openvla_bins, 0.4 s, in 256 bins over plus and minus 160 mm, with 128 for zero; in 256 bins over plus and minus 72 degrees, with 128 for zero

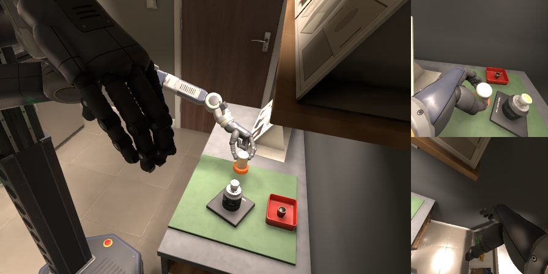R -91 -10 295, -6 81 59, 84 36 -40, 96, tips 15 -12 123, 21 106 124, 4 106 125, -13 107 122, -28 104 102. L 139 73 983, -2 99 -15, -100 -3 -6, 34, tips 15 -22 124, 24 -71 125, 6 -70 125, -10 -40 59, -21 -39 53. Base. Camera 1592, 6 -81 -59

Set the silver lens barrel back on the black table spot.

128 128 128 128 128 128 255 128 128 128 128 128 128 128 128 128 128 128 128 128 128 128 124 104 83 129 133 131 52 129 127 128 128 128 128 128 128 128 127 127 126 128 128 128 128 128 128
